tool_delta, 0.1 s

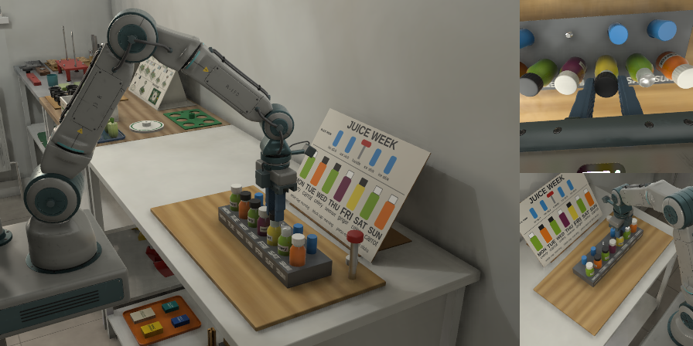R 40 605 1209, 1 100 0, 50 -1 -87, 28. Base. Camera 1576, 0 38 92, 100 -1 0

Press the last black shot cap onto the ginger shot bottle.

R499500509500500500472 B500500500
